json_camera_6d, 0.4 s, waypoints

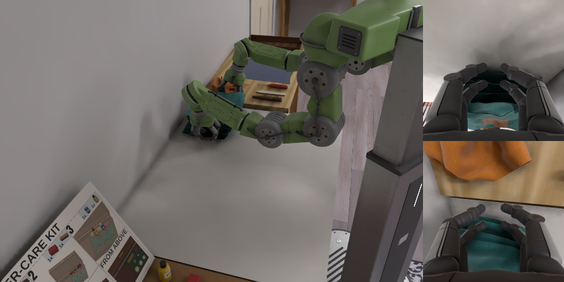R 76 -201 1791, -24 73 63, 92 38 -8, 26, tips 18 -21 147, 18 21 146, -18 21 147, -18 -22 146. L -15 -27 1568, 17 56 81, -95 -11 28, 22, tips 18 19 147, 18 -19 147, -18 -19 146, -18 21 148. Base. Camera 916, -5 -82 -57
{"right": {"position": [0.076, -0.201, 1.791], "rotation": [0.297, -0.566, 0.769, 0.923, 0.376, -0.080], "gripper": 0.026, "thumb": [0.018, -0.021, 0.147], "index": [0.018, 0.021, 0.146], "middle": [-0.018, 0.021, 0.147], "ring": [-0.018, -0.022, 0.146]}, "left": {"position": [-0.015, -0.027, 1.568], "rotation": [-0.247, 0.823, -0.511, -0.954, -0.114, 0.278], "gripper": 0.022, "thumb": [0.018, 0.019, 0.147], "index": [0.018, -0.019, 0.147], "middle": [-0.018, -0.019, 0.146], "ring": [-0.018, 0.021, 0.148]}, "base": [0.000, 0.000, 0.000]}

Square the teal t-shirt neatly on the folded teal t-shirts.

{"right": {"position": [0.083, -0.196, 1.785], "rotation": [0.301, -0.558, 0.773, 0.922, 0.378, -0.085], "gripper": 0.026, "thumb": [0.018, -0.021, 0.147], "index": [0.018, 0.021, 0.147], "middle": [-0.018, 0.017, 0.146], "ring": [-0.018, -0.020, 0.147]}, "left": {"position": [-0.005, -0.027, 1.569], "rotation": [-0.255, 0.825, -0.505, -0.951, -0.118, 0.287], "gripper": 0.022, "thumb": [0.018, 0.019, 0.146], "index": [0.018, -0.019, 0.147], "middle": [-0.018, -0.019, 0.146], "ring": [-0.018, 0.018, 0.147]}, "base": [0.000, 0.000, 0.000]}
